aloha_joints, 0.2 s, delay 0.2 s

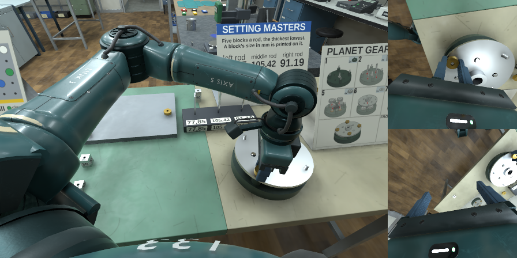R joints -16 134 39 100 -46 96 -146, 382 -291 334, 0 0 -100, 0 100 0, 110. L joints 93 23 -94 107 -88 86 -168, 394 32 79, 0 -1 -100, 95 30 0, 26. Torso joints 372. Base. Head 30 43. Camera 101 42 445, 63 37 -69, 51 -86 0
[1.630, 0.396, -1.638, 1.871, -1.534, 1.503, -2.937, 0.24, -0.277, 2.339, 0.672, 1.744, -0.797, 1.669, -2.556, 1.00, 0.372, 0.000, 0.000, 0.000, 0.532, 0.756]

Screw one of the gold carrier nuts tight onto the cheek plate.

[1.633, 0.394, -1.640, 1.874, -1.540, 1.504, -2.931, 0.38, -0.277, 2.338, 0.672, 1.743, -0.797, 1.670, -2.557, 1.00, 0.372, 0.000, 0.000, 0.000, 0.531, 0.755]
